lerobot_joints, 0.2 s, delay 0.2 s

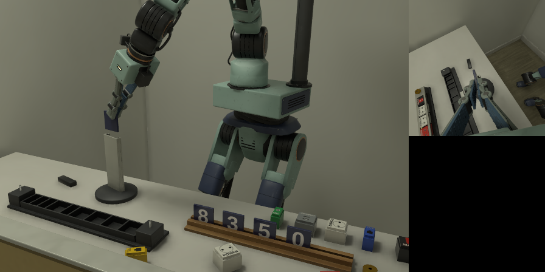R joints -21 34 -16 96 150 -58 115, 546 -74 252, 2 -56 -83, -100 -1 -1, 5. Torso joints 373. Base. Camera 1156 740 515, -73 -61 -32, -64 77 0
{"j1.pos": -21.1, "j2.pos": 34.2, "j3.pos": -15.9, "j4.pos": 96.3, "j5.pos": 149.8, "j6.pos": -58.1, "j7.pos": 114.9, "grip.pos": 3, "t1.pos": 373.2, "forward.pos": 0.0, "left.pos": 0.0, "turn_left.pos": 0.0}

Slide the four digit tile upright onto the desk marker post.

{"j1.pos": -17.3, "j2.pos": 36.0, "j3.pos": -13.6, "j4.pos": 93.5, "j5.pos": 149.8, "j6.pos": -60.6, "j7.pos": 117.0, "grip.pos": 0, "t1.pos": 373.2, "forward.pos": -0.1, "left.pos": -0.1, "turn_left.pos": 0.0}
